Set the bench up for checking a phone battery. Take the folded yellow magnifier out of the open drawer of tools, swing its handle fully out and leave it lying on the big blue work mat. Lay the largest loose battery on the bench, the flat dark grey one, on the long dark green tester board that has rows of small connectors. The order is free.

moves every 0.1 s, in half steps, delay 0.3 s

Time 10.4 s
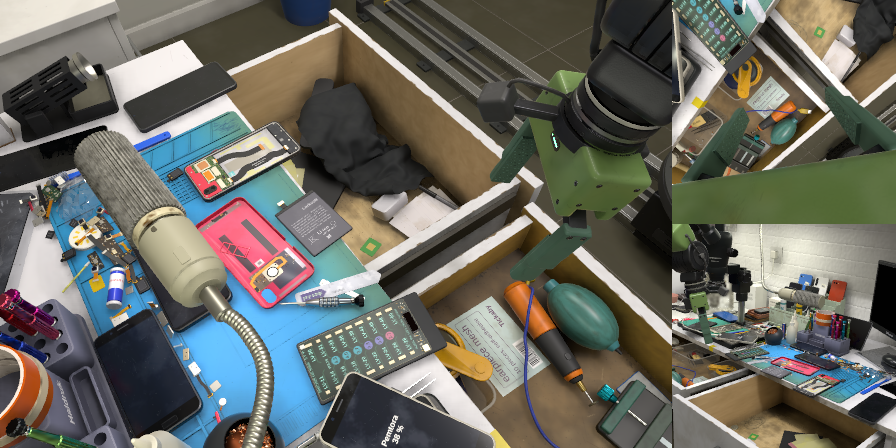C556 R541609321477597505500495600104e621459356

hold
R498502502498506500500
R491502503494516499500
R483504505488530500500
R474504508480546499500
R466504509474560498500
R456504511470570497500
R451506512468576497500
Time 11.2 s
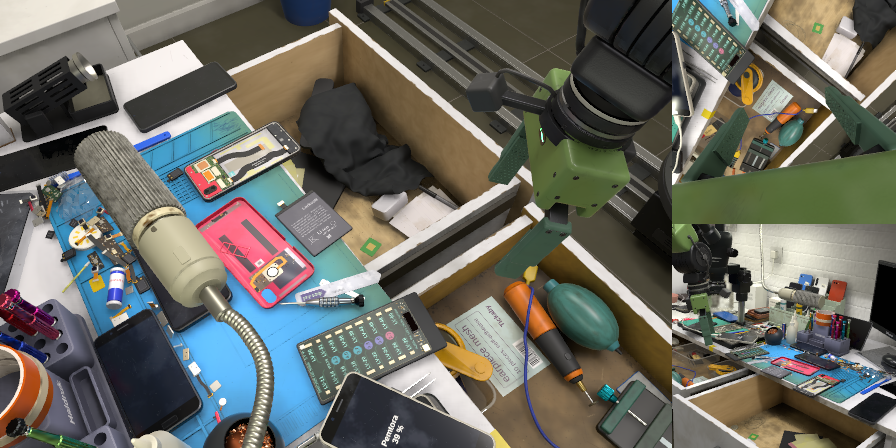C556 R539609322478598502516502599104e620460357

R449506514468576495500
R448508518468576495500
R446508520466576495500
R446508524467576493500
R443510525467576491500
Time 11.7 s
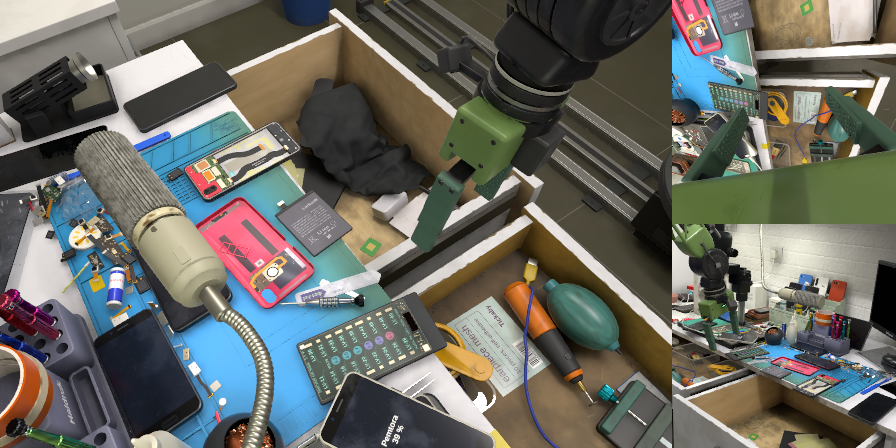C556 R527611325478597489573524564104e613464365

R443514527467576491500
R443516529467574491500
R442516535467574489500
R441518537467576489500
R445520538469570489500
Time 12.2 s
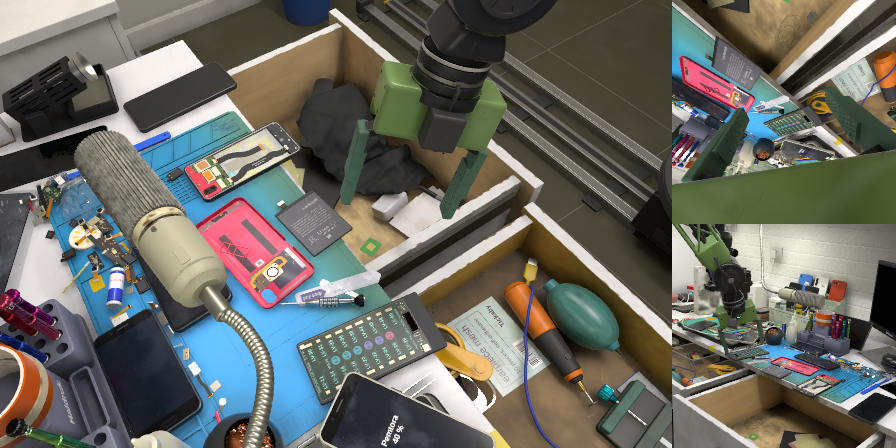C556 R512614332473594477596526491104e605471374

R450516534471562491500
R463512530479548493500
R476510520487530494500
R487504508492516497500
R493502505496508499500
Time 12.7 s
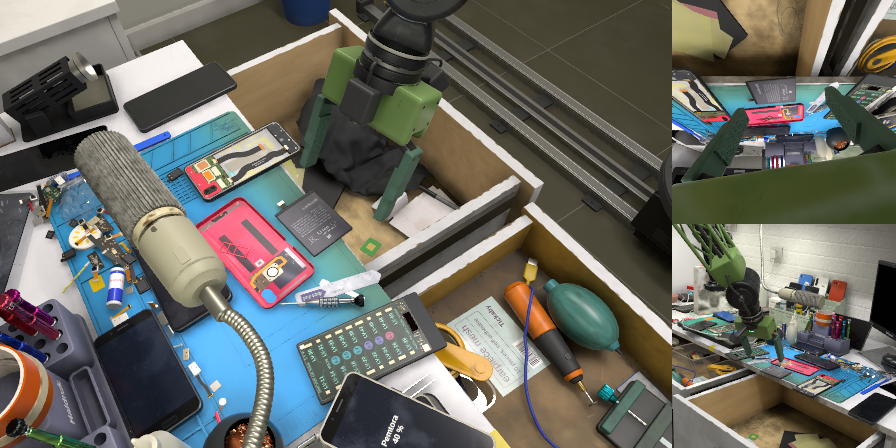C556 R498618342465589471572505431104e598478383

R497500504
R498500502
hold
hold
hold
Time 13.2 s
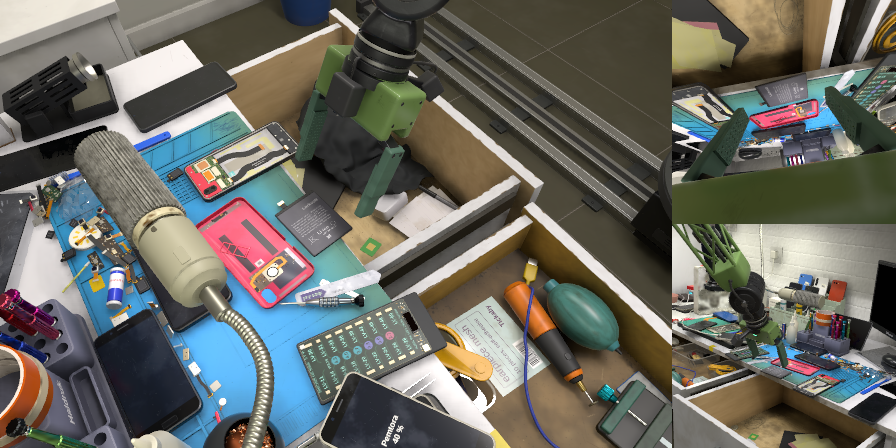C556 R495619344464588471563500423104e596481385

R493508495498500502500
R484520487498500502495
R473532479497498504500
R470538475497498504493
R473536477
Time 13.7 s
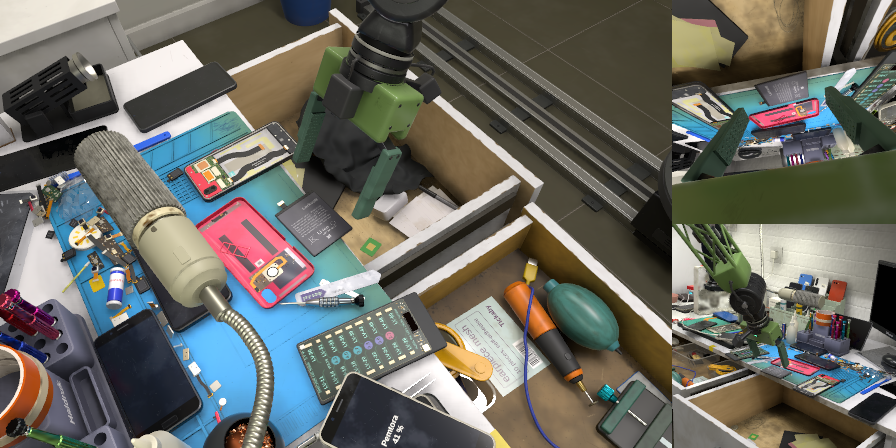C556 R494620343463588470564500423104e595482385

R479532482498500502500
R486524488
R491522492
hold
hold
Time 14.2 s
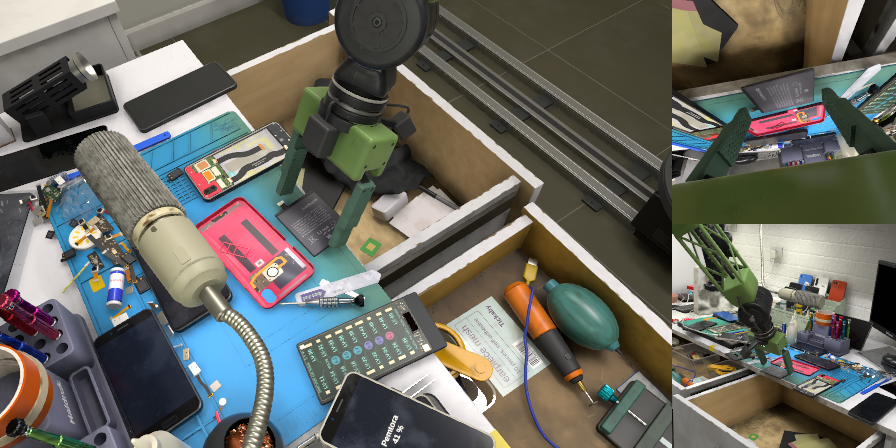C556 R487629338462587468564500423095e591493382

R498504498500500500497
R498504498500500500493
hold
hold
R500502500500500500484
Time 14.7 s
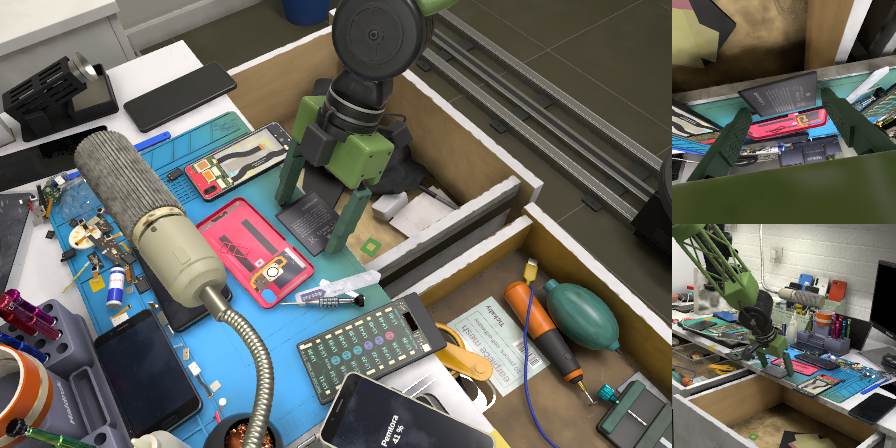C556 R486631337462587468564500423090e590496381

hold
hold
hold
hold
hold
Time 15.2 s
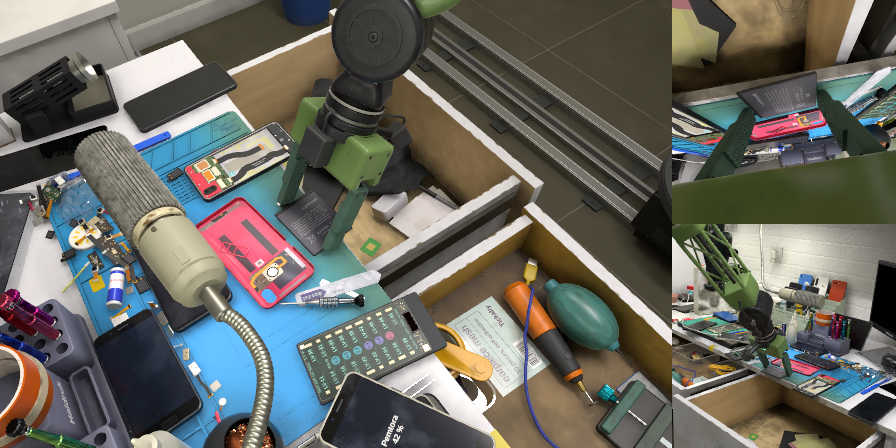C556 R486631337462587468564500423082e590496381

R500480498500492500500
R503460496500482500500
R511446482500466500500
R524450463500452500500
R535470445500442500500
R541488436498436500500
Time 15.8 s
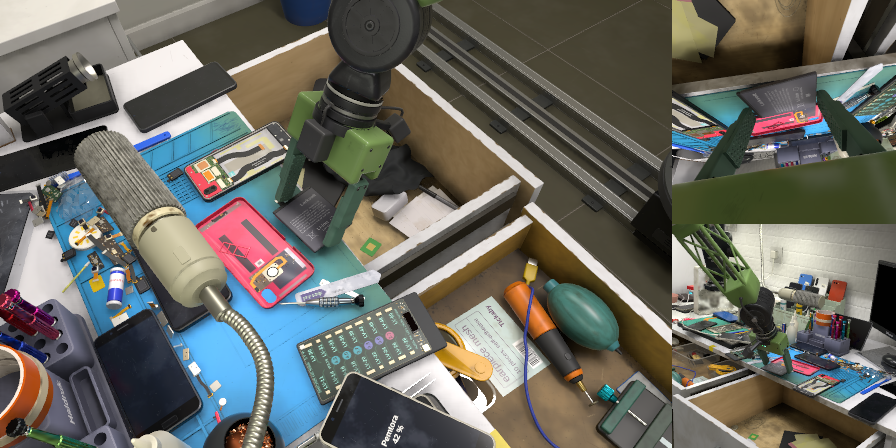C556 R487627337464587466569500427082e591494382

R544502430498434498500
R546502428500436498500
R548500431500436500500
R545502432500436500500
R545504432498436500500
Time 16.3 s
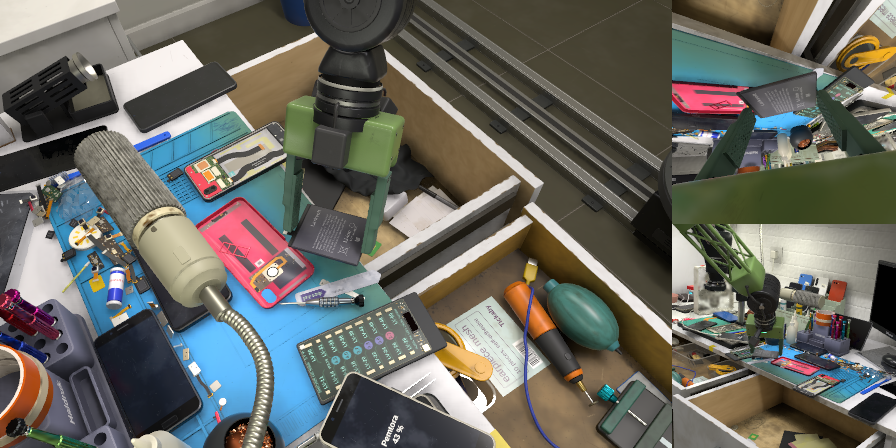C556 R495621323486587452596500472082e591494380

R543508434498440500500
R531524444500454498500
R516540454500472498500
R505544470
R500528486
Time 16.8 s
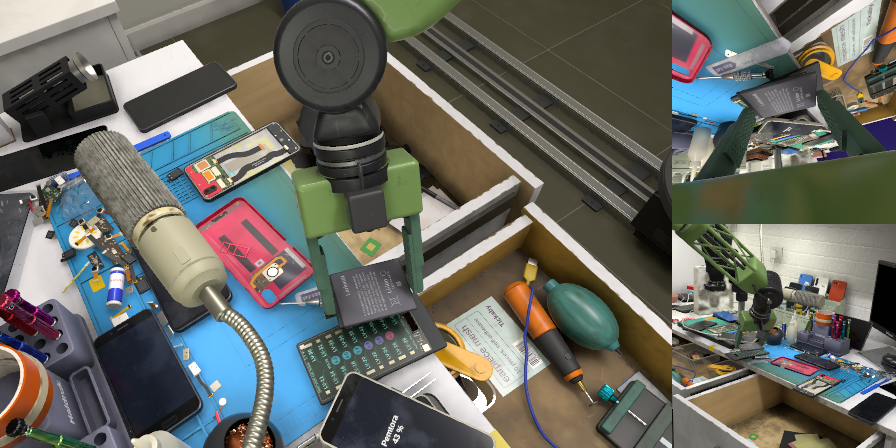C556 R507621304514587452596500529082e591506369

R499512494500500502500
hold
hold
hold
R500502500500500500510
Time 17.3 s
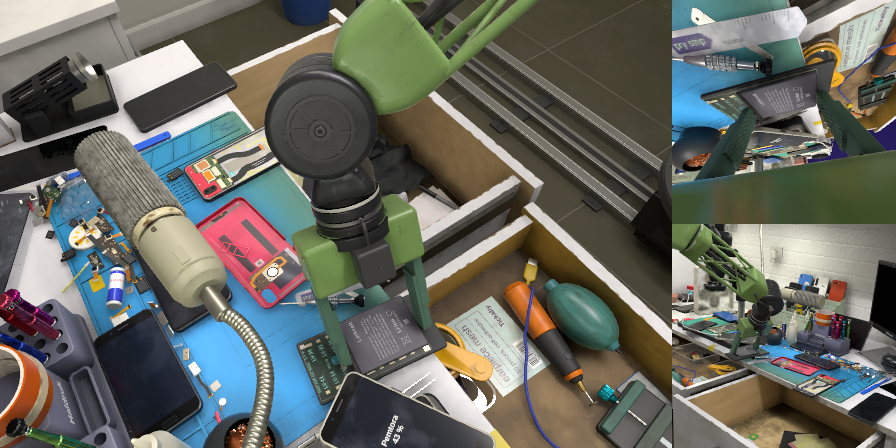C556 R509629297521587455591500541082e590518364

R500500500500500500509
hold
hold
R498490502500504500500
R495470505500514500500
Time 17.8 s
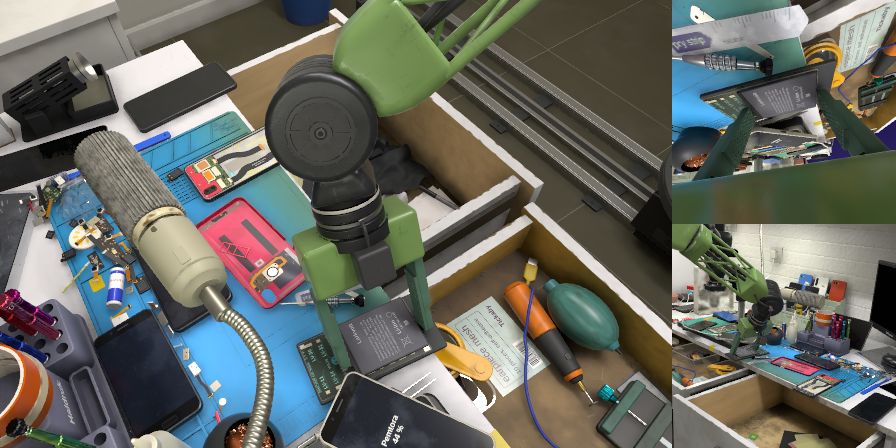C556 R509629297521587455591500541090e590519364

R498452510504530501496
R505442509506552503500
R516454503508568501493
R527476496512578500500
R532498493512576500493
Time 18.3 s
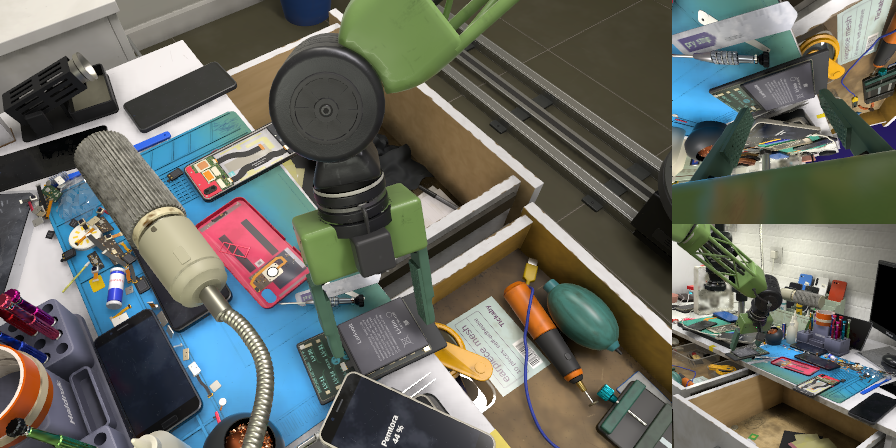C556 R508624298515587454595500531087e591510365

R530502493510566500500
R525500496508558499495
R521502495507552497500
R521502495505546497500
R518504499504544499496
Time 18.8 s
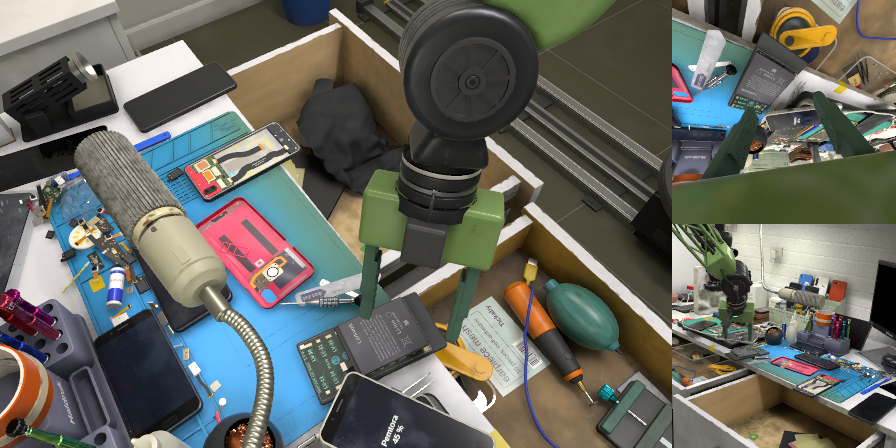C556 R515618297486591461594500466073e603485360

R518506499502540498500
R519502497502538498497
R516506499502536498500
R516506499500534500497
R516506499500534500500
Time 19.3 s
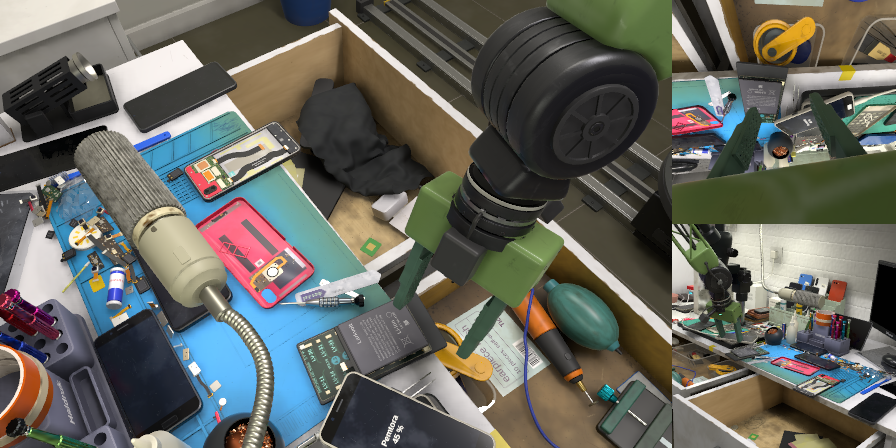C556 R520619297474593473571500430064e610479353

R516506501500534500500
R514508498500532500497
R514508498500532502500
R516508499500532502500
R516508501499530504500
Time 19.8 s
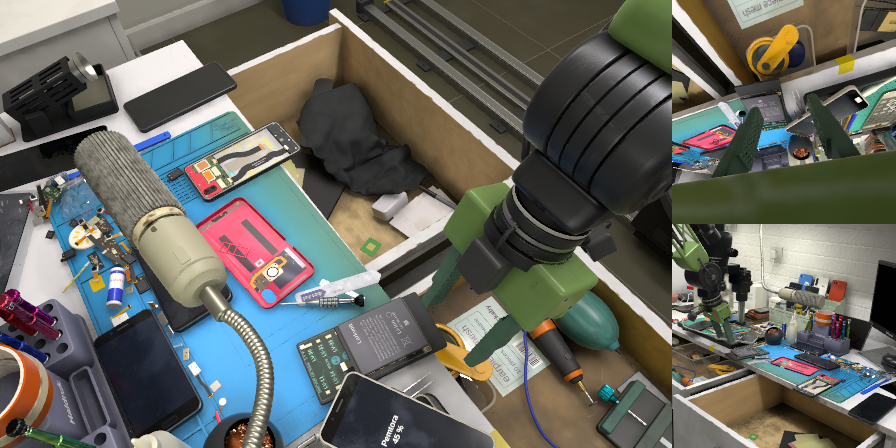C556 R525620296467593483546500411058e614477348

R514508502499530504495
R516510499499532504500
R518512499499534504496
R520514501501534506500
R520514501501536506500
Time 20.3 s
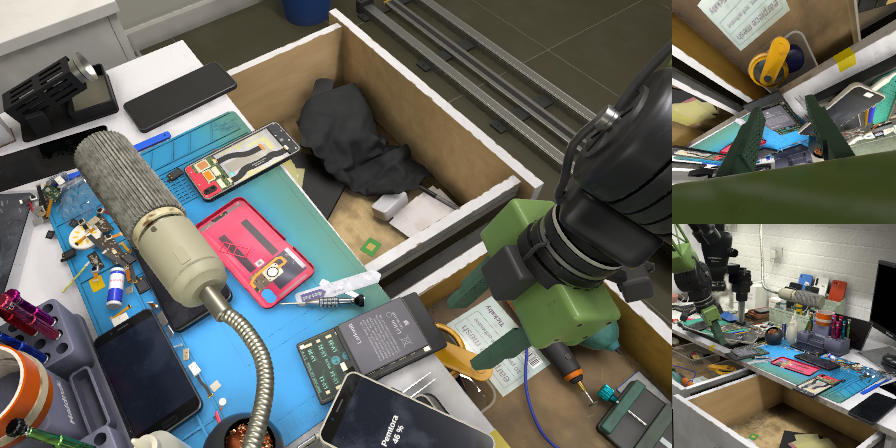C556 R529622296461592492519500402050e617477343

R520516499501538508495
R522524502500548510500
R522532502502554511500
R508542501503542509500
R487552506503526505500
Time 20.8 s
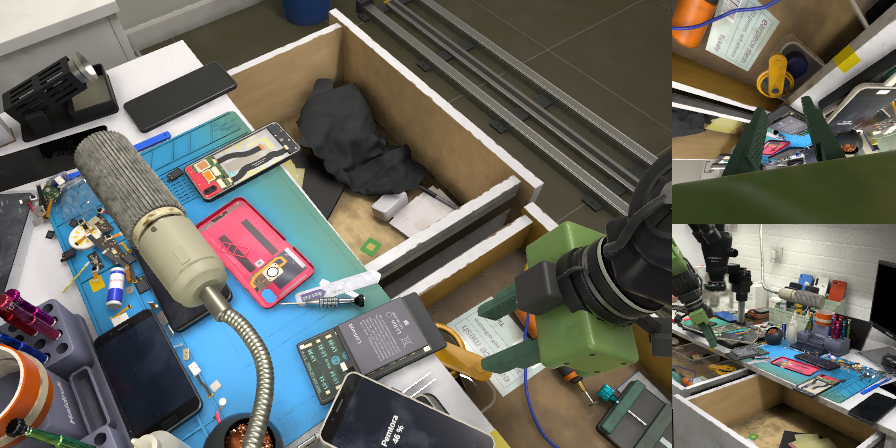C556 R534626296456590506487500401041e621480336

R476546508502512502500
R481534505500504500497
R488516502
R494512501
hold
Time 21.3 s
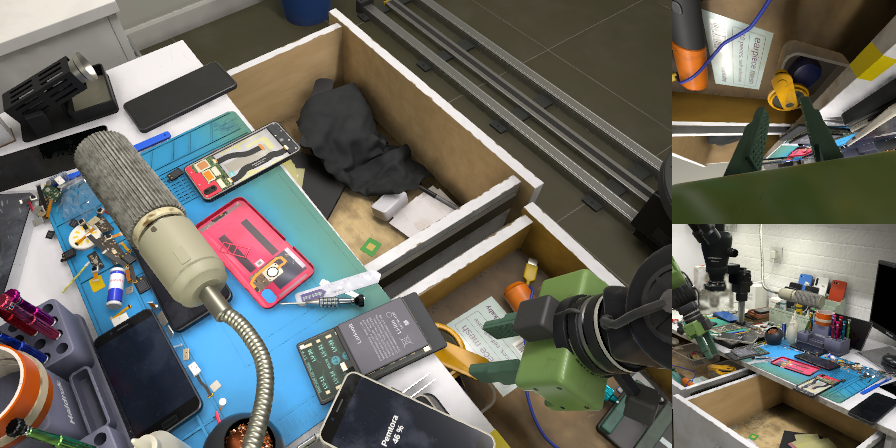C556 R534637297455587522457500410041e619492328

R498500500
hold
hold
hold
hold
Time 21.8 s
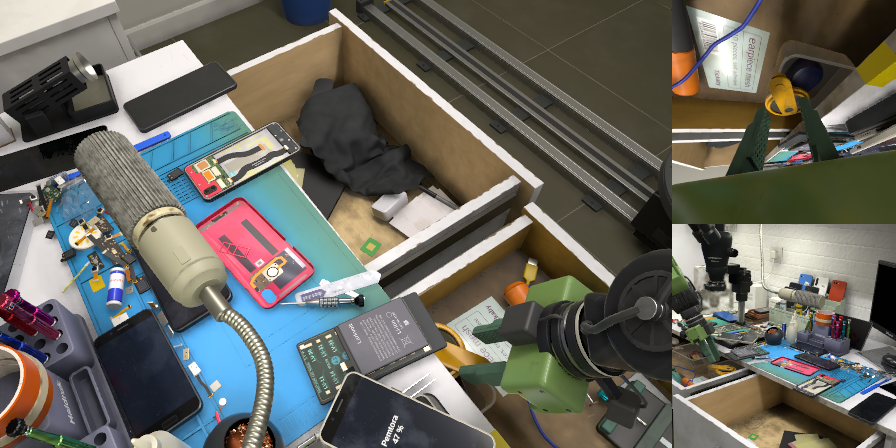C556 R532640298455587522456500410038e618495328

hold
R493510503
R487520506
R487524506
R489520504
R491516505
R493512503
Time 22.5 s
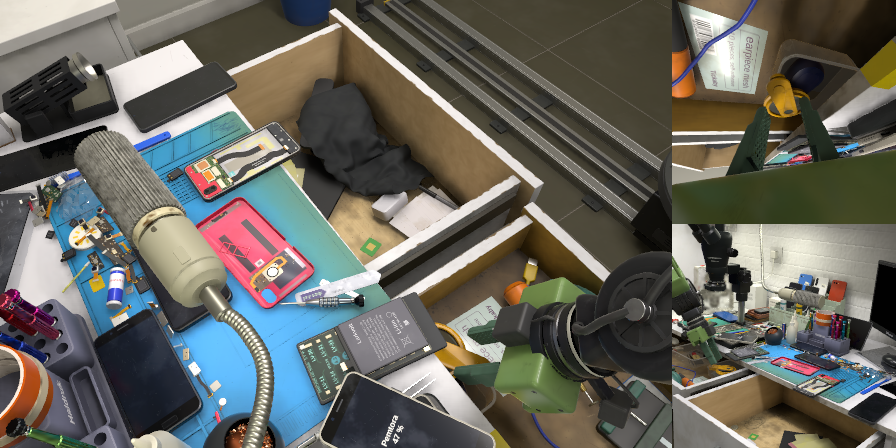C556 R531642298455587522456500410038e617497329

R498504502
R498502500
hold
hold
R502500500500500500496
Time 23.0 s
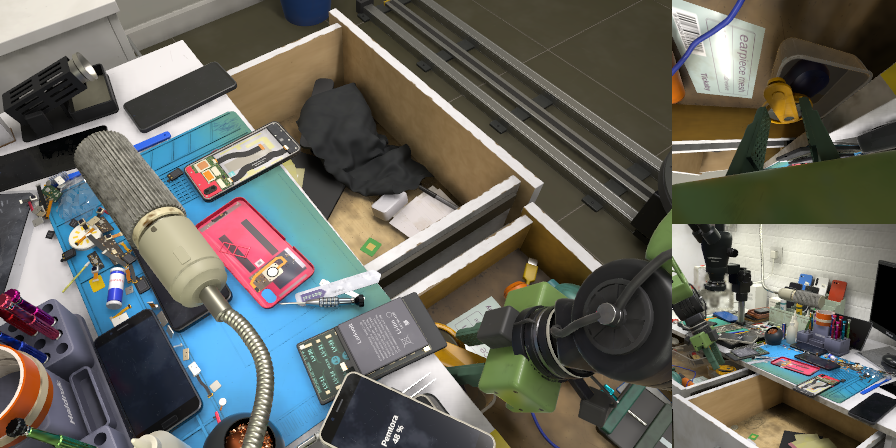C556 R529645299455587522456500410038e615501329

hold
R500500500
hold
R500500500500500500484
hold
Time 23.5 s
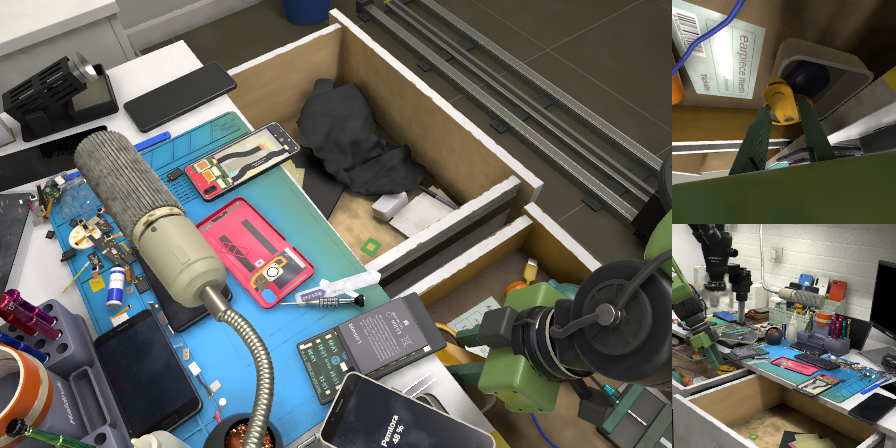C556 R529646299455587522456500410034e615501329

hold
hold
hold
hold
R511488508
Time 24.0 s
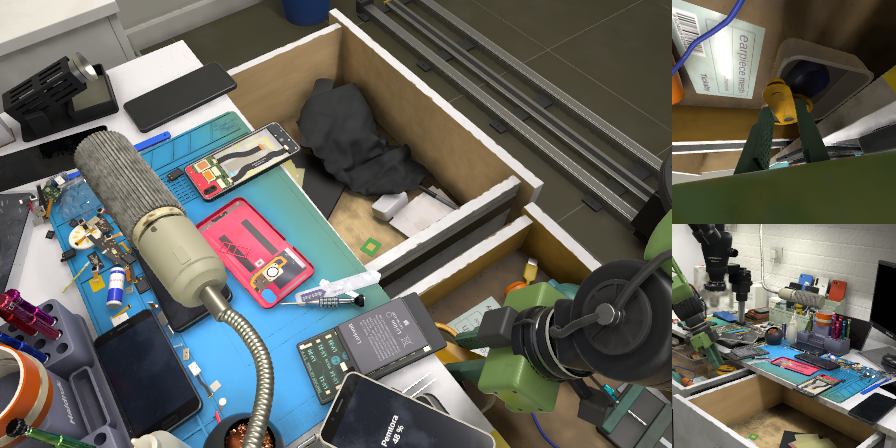C556 R529646299455587522456500410028e615501329

R526478516
R541468533500492498500
R547470550501482496500
R522460564504466490500
R493454566505452485500
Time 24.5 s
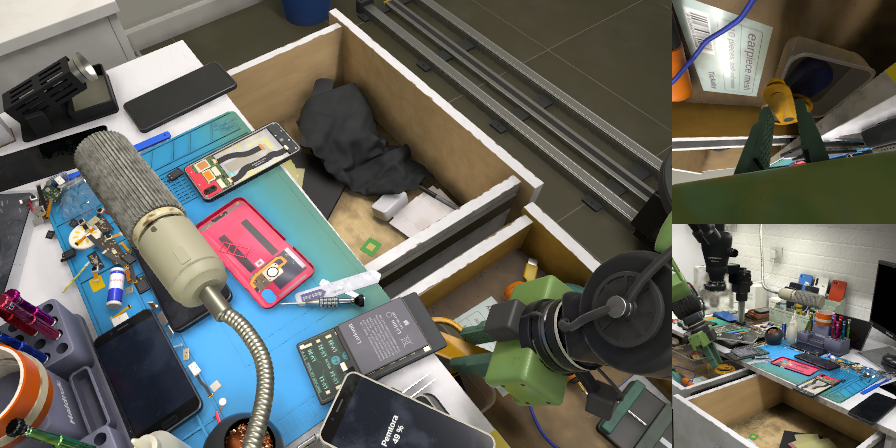C556 R531643301455587522457500410028e616497330

R475464557505454485500
R473478544502462486500
R473490530502466488500
R473492528502472490500
R476494524502474490500
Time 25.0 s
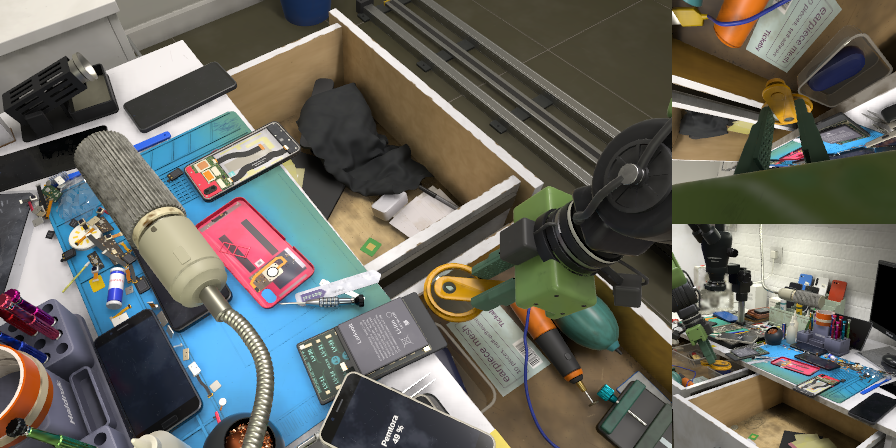C556 R535634316458590510487505401028e615480344

R478498523502474490500
R478500523501474492500
R478498521501474494500
R479500519499472496500
R481500515498472498500
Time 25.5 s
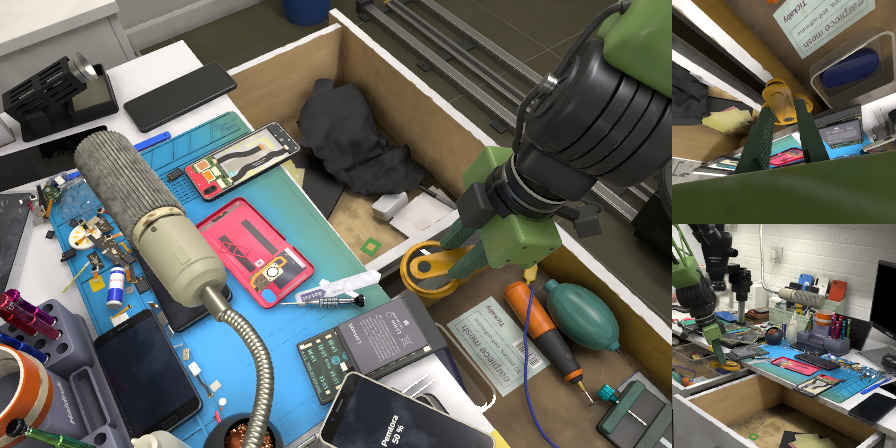C556 R528632323466594501515506401028e609478354

R484500514498472498500
R486502510496474497500
R488502510494476499500
R489502508494476501500
R489500506496476499500
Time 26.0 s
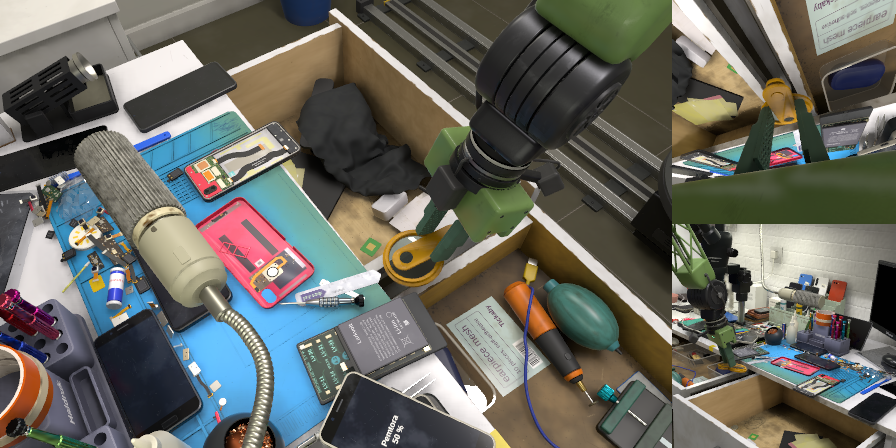C556 R523632328470595492539505408028e605479362

R489502506496476499500
R489504508494474499500
R488504510492470497500
R484504512493464495500
R482504513491456494500
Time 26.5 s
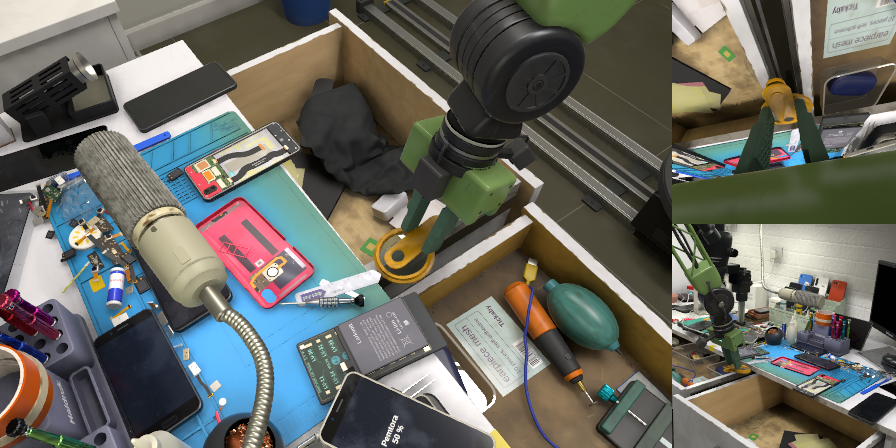C556 R520632330474595482558501418028e602481368

R484504514491458494500
R486504512493466495500
R493502507496478497500
R497502504
R500500502500498500500
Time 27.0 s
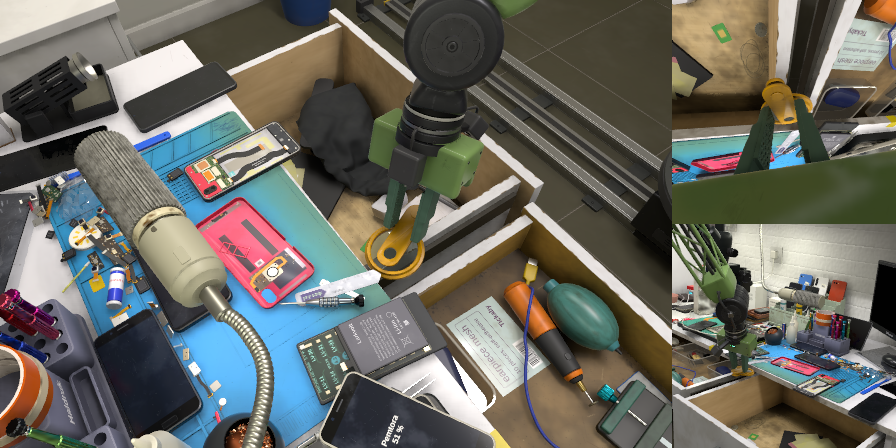C556 R516634333486594469581493442027e596486377

R500500500
hold
R496500499497500504500
R488502502490500511500
R483502505490510515500
R480502509496528512500
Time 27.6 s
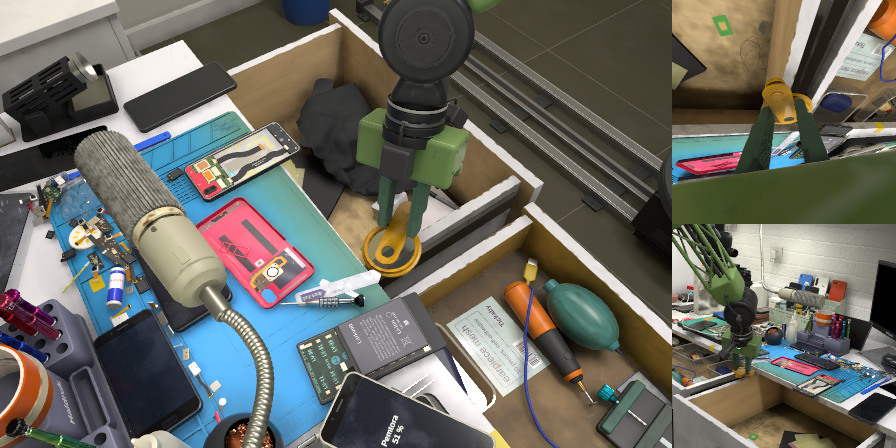C556 R515634334491593466587491451027e594488379

R483498507501538506500
R483496507506538503500
R485496508506536501500
R487496508506534499500
R487496508506532499500
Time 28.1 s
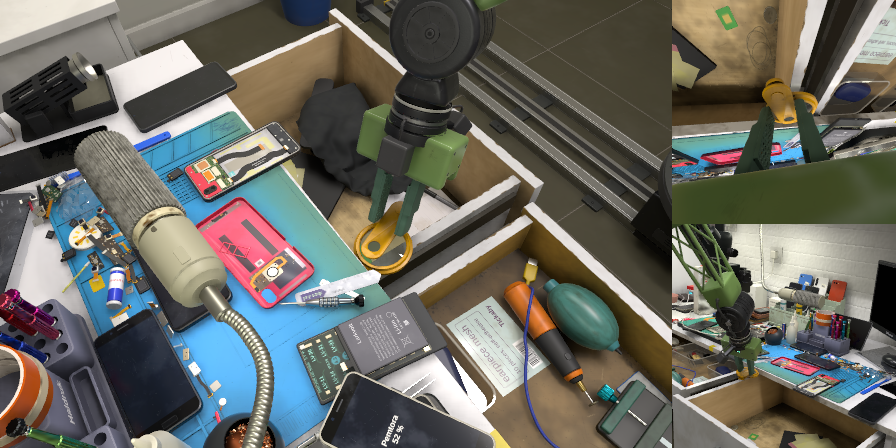C556 R511634336477591465578496438027e595487380

R489496506504528501500
R489496506504526501500
R489496508504526501500
R489498508504526501500
R489498508504526503500
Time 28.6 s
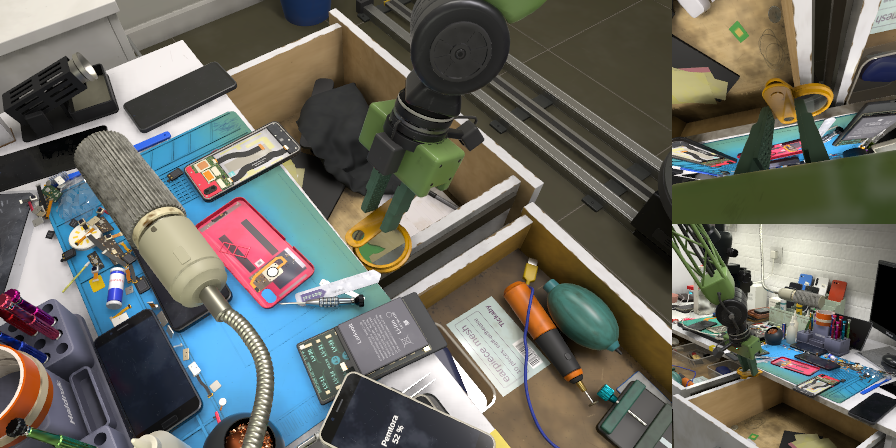C556 R508634338470593478557499418027e596486376

R488498510503526505500
R488498510503526505500
R488500510502528502500
R488500510501530504500
R488500512503530507500
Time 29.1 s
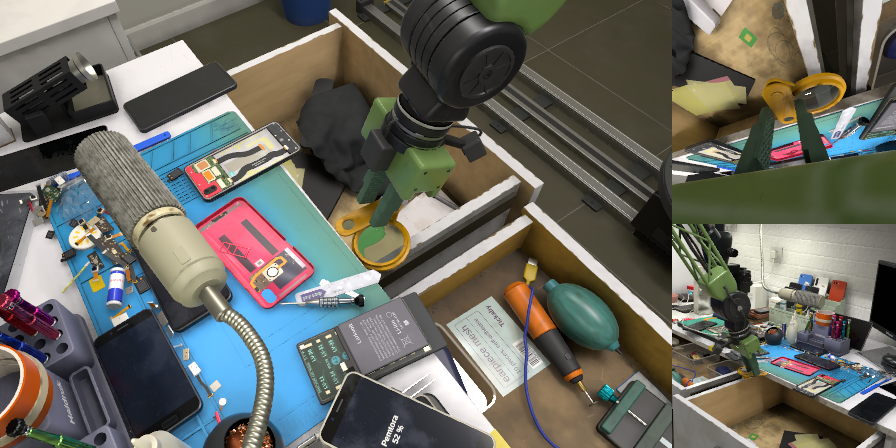C556 R506634341465593489536503407027e597486373

R488500514503530507500
R485500516501534506500
R483500518501538508500
R483502519500542510500
R482504525500550510500
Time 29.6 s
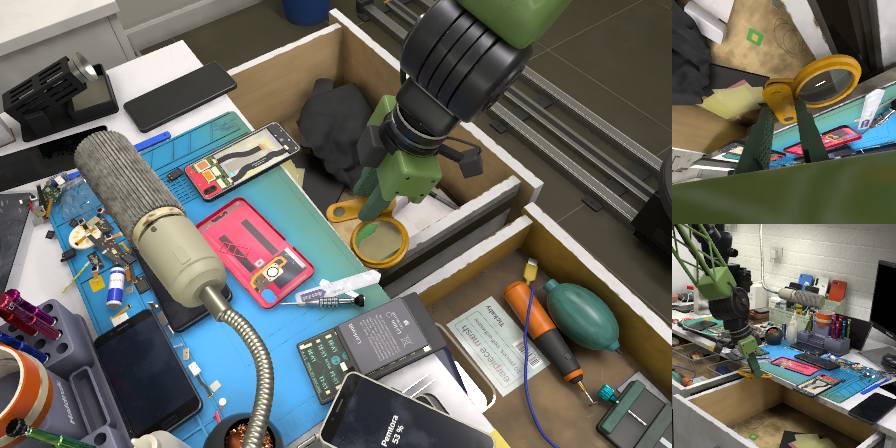C556 R503634345461592501511506401027e598487371

R479504529498556510500
R479502529498558510500
R479502527498560510500
R480502525498560510500
R480502521499560508500
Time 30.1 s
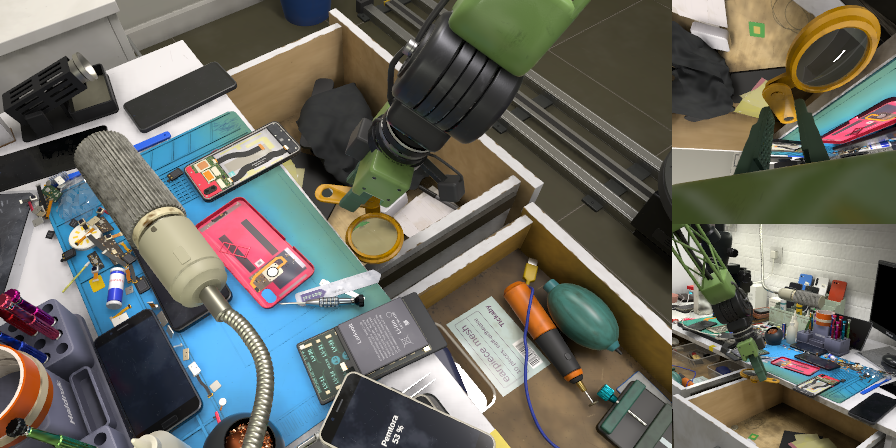C556 R499635351458589518469505405027e597492368

R481500517499556504500
R484502514500548502500
R488500510500536502500
R493500505500524502500
R496498501502512500500
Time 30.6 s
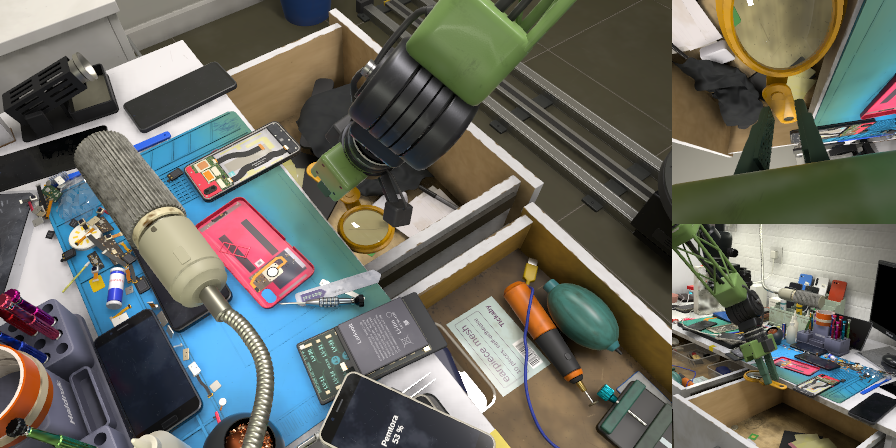C556 R494635357468587537424500434027e594502366

hold
R498500500500504502500
hold
hold
R499490496500488500500
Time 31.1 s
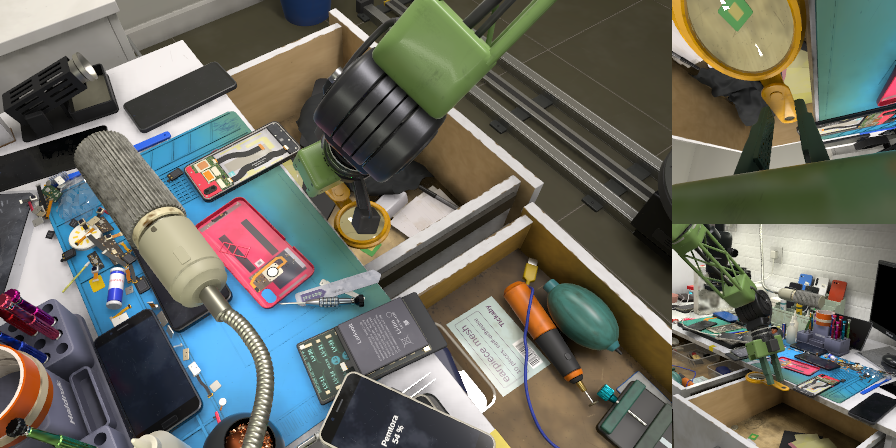C556 R492635359475587543414500449028e592508365

R499480492500472500500
R497468483498454500500
R488464476498440498500
R482472473499434494500
R480484472497432491500
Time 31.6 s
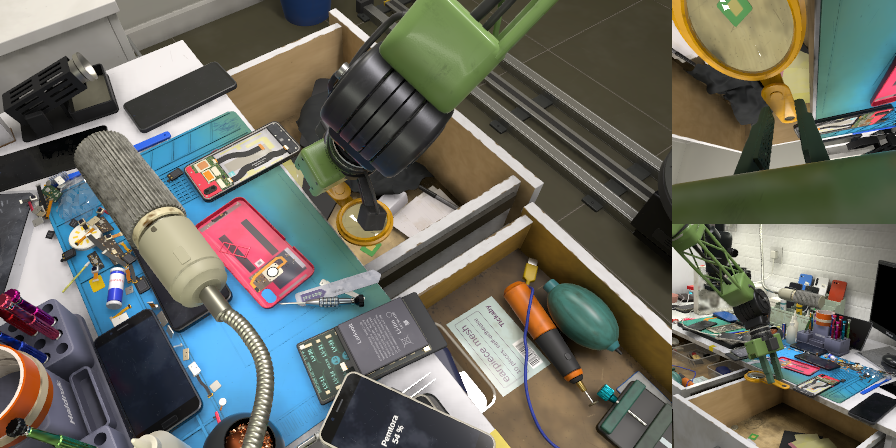C556 R492633358471586541419500442028e593505366

R482494475497438491500
R483494479499446494500
R485496479499452494500
R487498482499454494500
R491496482501456496500
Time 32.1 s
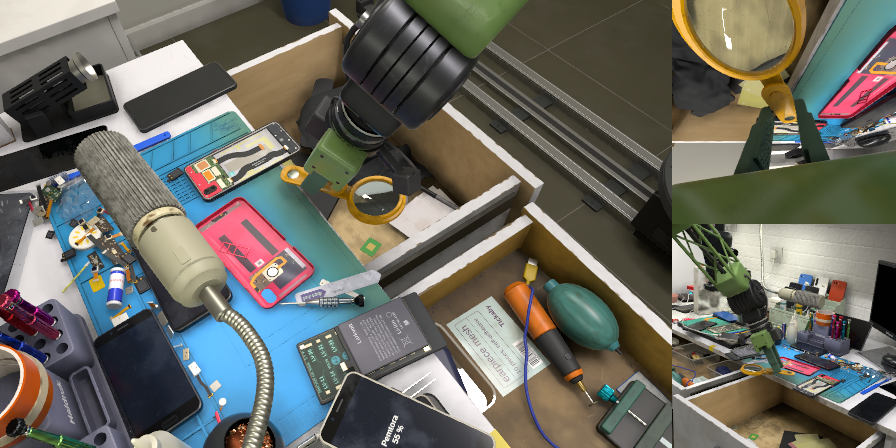C556 R488627351458589518464502407028e595494370

R492498485501458496500
R494500485501460496500
R496500487500460498500
R498500486500462500500
R498500486500462500500
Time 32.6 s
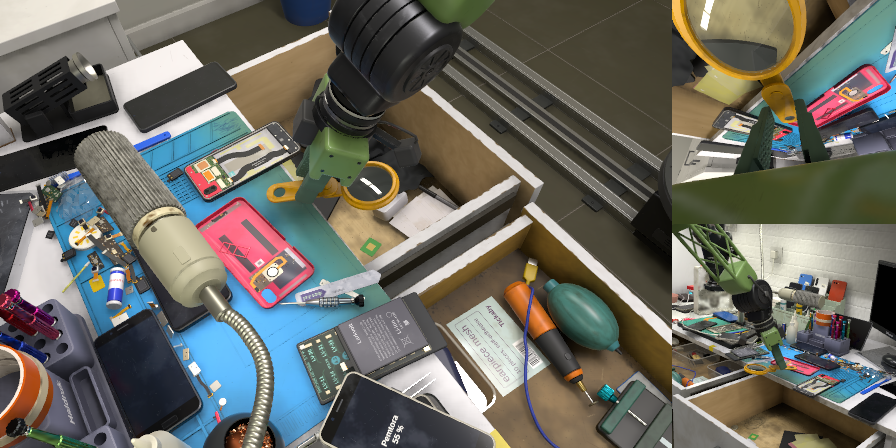C556 R484626346458591501505503400028e594493375

R498502486500462500500
R500500488500462500500
R500498490498464500500
R500500490498462500500
R500502488498460500500
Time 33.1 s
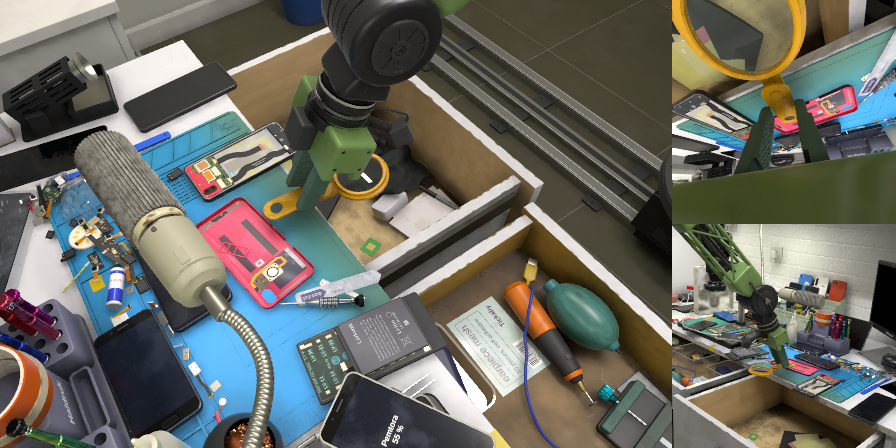C556 R483627343460591487539504408028e592494378

R502500486498456500500
R504502486498454502500
R504502486498450502500
R507502485496444501500
R508504485496436501500
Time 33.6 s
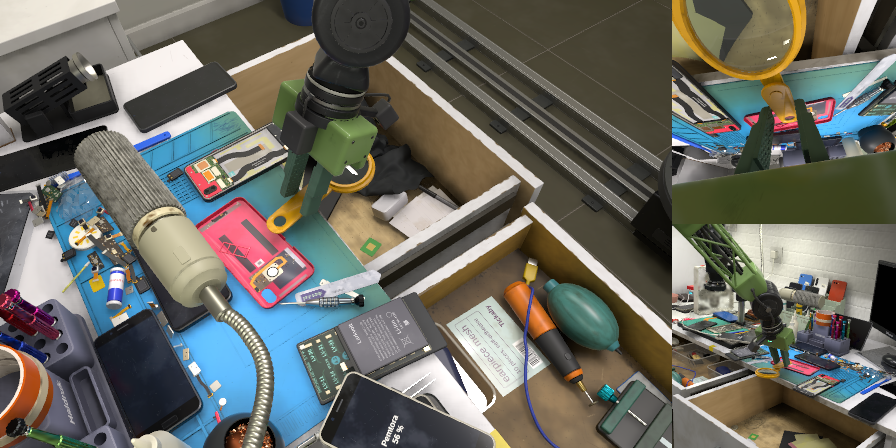C556 R484627339468591473569503428028e590496382

R510504485494430499500
R511504484494428499500
R512506486492426497500
R512504488494426497500
R509508491494430497500
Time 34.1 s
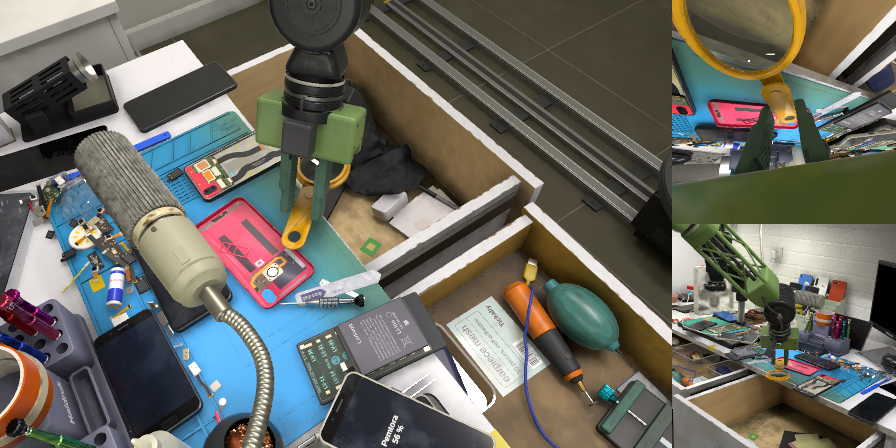C556 R485627335487589457597502474028e586505387

R509508493497436495500
R504512499499452496500
R500514500498470498500
R500510502498486500500
hold
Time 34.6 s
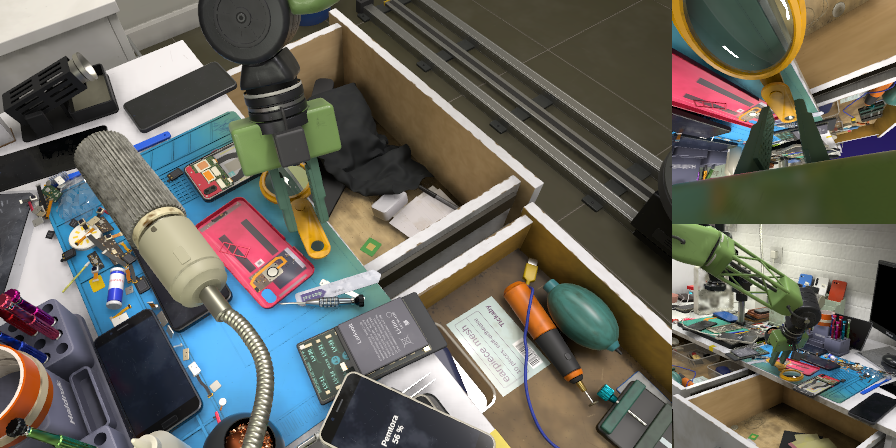C556 R488629332519587454592500538028e580530387

hold
R500500500502500500500
hold
hold
R498500500500500500510
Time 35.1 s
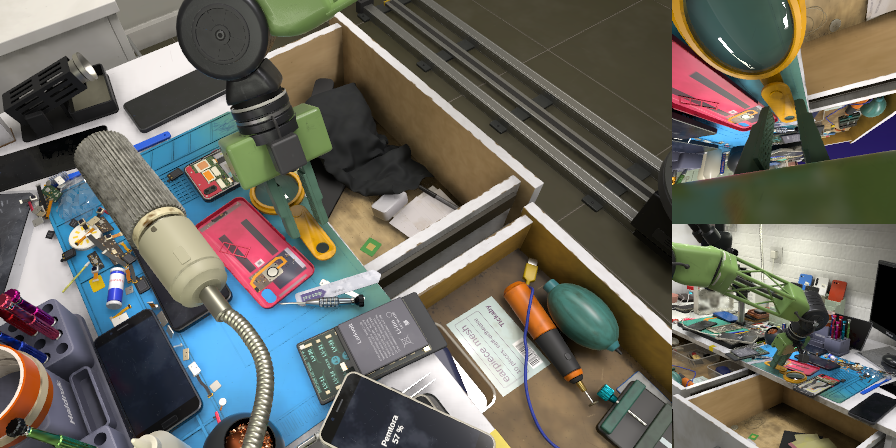C556 R488631333526586456586500551028e579542387

R500500500500500500509
hold
R500498500
hold
R500486500
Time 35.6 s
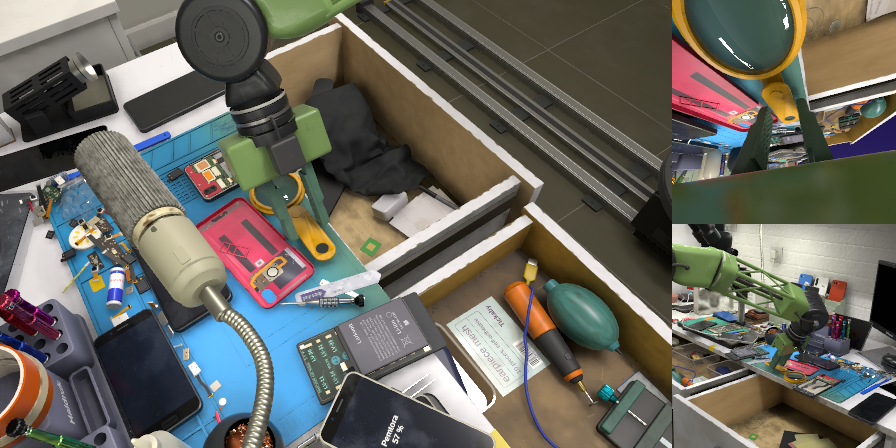C556 R488631332526587457586499551036e579542386

R500464500500500500511
R507444505500506500500
R515438508500512500500
R522430512500516502516
R530442515500522500500
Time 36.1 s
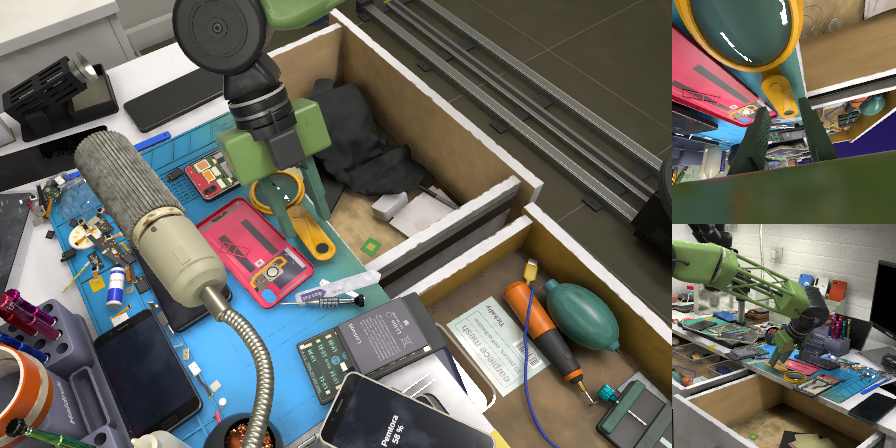C556 R488627332526587457586500551037e579539386

R538448518500528500500
R543448523500532500513
R549444524502534500500
R545450523502532500510
R536460518500524500500
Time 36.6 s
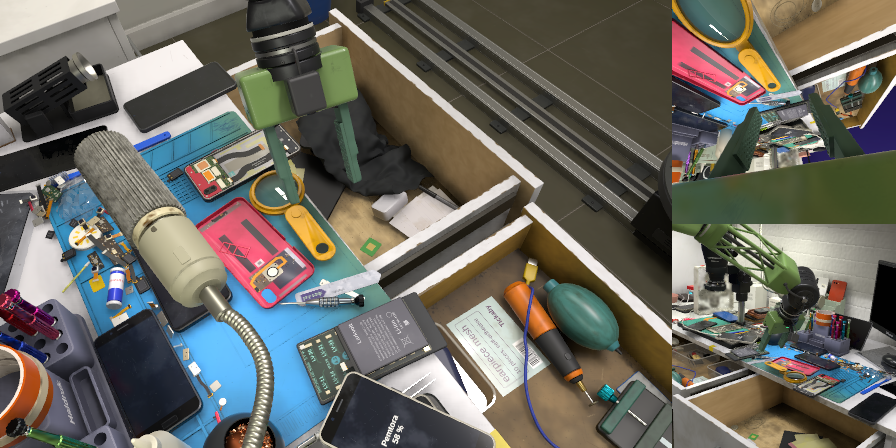C556 R495612336518586453594500535062e585506390

R520478511500514498500
hold
hold
R500502500
hold
